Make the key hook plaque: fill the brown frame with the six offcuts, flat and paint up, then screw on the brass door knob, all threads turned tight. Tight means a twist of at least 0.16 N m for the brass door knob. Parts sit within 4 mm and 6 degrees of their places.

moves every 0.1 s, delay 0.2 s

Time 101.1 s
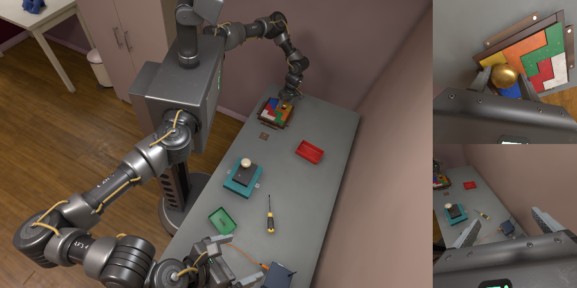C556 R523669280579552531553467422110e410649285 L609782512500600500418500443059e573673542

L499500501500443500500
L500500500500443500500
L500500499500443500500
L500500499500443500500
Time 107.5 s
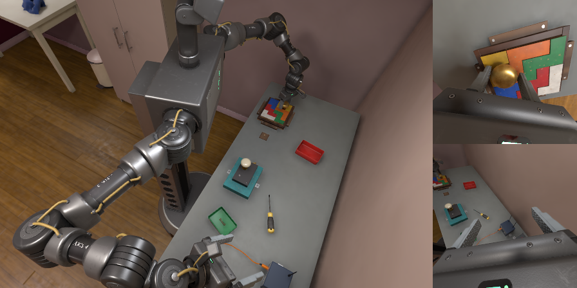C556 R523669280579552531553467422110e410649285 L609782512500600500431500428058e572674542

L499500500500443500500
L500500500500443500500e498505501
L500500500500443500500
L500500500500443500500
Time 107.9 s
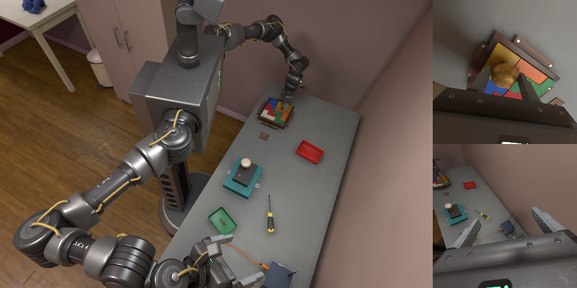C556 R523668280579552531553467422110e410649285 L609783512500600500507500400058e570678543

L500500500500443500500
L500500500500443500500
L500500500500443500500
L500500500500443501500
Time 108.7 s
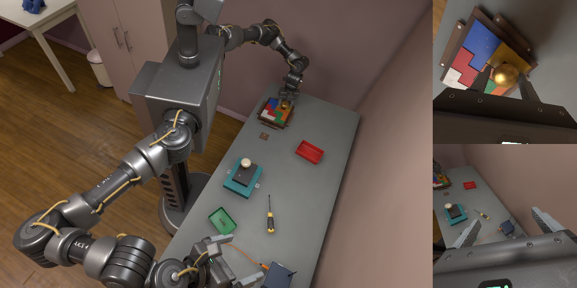C556 R523669280579552531553467422110e410649285 L609782512500600500596500527058e567683545

L500500499500443500500
L500500500500443500500e498504500
L500500500500443500500
L500500500500443500500
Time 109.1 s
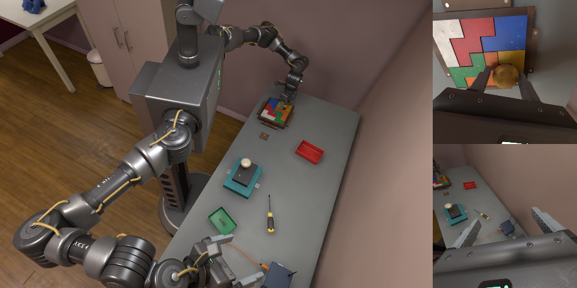C556 R523668280579552531553467422110e410649285 L609782512500600500554500584058e566686545

L499500500500443500500
L500500500500443500500
L500500500500447500500
L500500500500463500500
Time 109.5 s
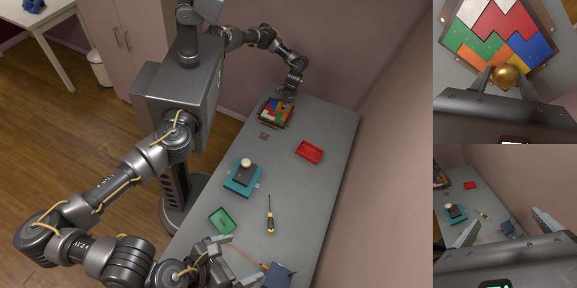C556 R523669280579552531553467422110e410649285 L609782512500600500474500597058e564689545

L500500500500484500490
L500500500500516500500e502495501
L500500500500542500500
L500499500500555500500
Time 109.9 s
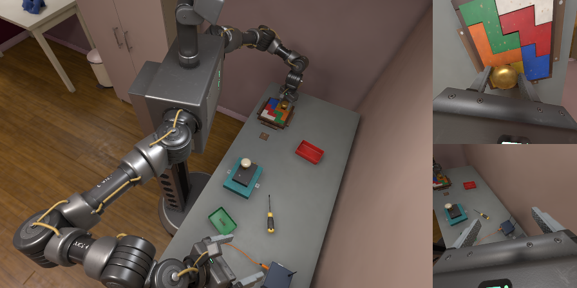C556 R523669280579552531553467422110e410649285 L609783512500600500452500588051e564690544

L500499500500557500500
L500499499500557500495
L500499499500557500500e505491499
L500499499500557500500
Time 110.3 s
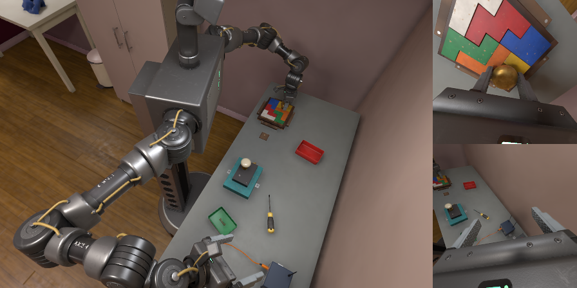C556 R523668280579552531553467422110e410649285 L609783512500600500541500591051e565688545

L501499499500557500500
L500499499500557500500
L500499499500556500500
L500499499500557500500
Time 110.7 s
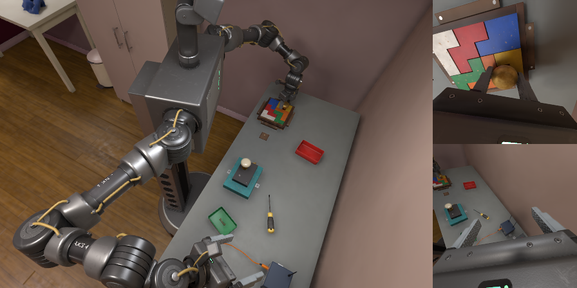C556 R523668280579552531553467422110e410649285 L609783512500600500595500532051e566684545

L500499500500558500500e506491498
L500499500500558500500
L500499500500557500500
L499499500500557500500
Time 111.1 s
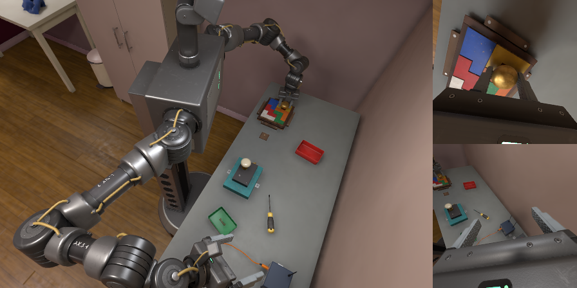C556 R523668280579552531553467422110e410649285 L609783512500600500592500460051e568681544

L499499500500557500500
L499499500500557500500
L499499500500557500500e506491497
L500499500500556500500
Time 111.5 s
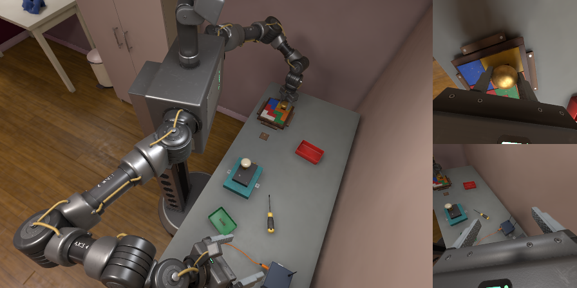C556 R523668280579552531553467422110e410649285 L609783512500600500532500405051e570679544

L500499500500557500500
L500499501500557500500
L500499501500557500500
L500499501500556500500
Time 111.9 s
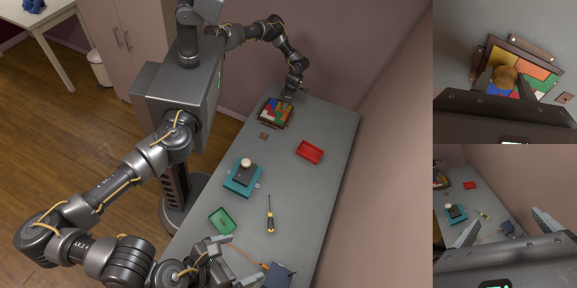C556 R523669280579552531553467422110e410649285 L609783512500600500451500413051e572676543

L500499500500557500500e505491496
L500499500500558500500
L500499500500558500500
L500499500500557500500
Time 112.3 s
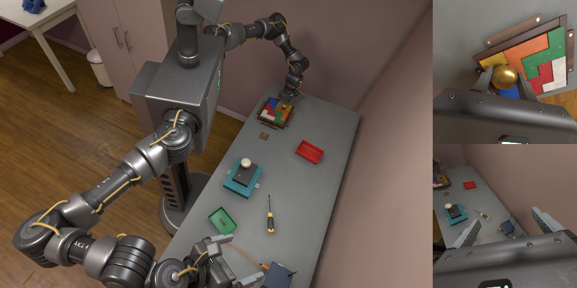C556 R523668280579552531553467422110e410649285 L609783512500600500403500477051e573672541

L500499500500554500500e506490495
L501499500500537500500
L501499500500520500500
L501499500500507500500
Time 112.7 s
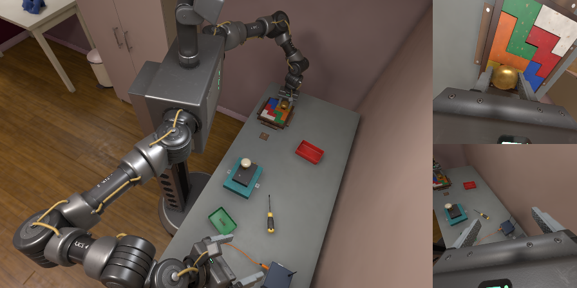C556 R523668280579552531553467422110e410649285 L608783512500600500412500547051e576669539

hold
hold
L500499500500477500510
L500499500500454500508
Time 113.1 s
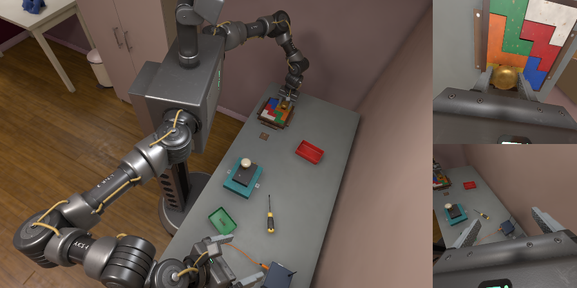C556 R523668280579552531553467422110e410649285 L609783512500600500413500550051e576669539

L500500501500444500500
L500500501500443500500
L499500501500443500500
L499500500500443500500e496507503
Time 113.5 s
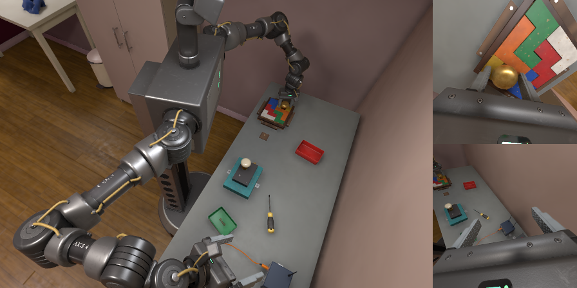C556 R523669280579552531553467422110e410649285 L609783512500600500404500471059e573672541

L500500500500443500500
L500500499500443500500
L500500500501443500500
L500500500501443500500
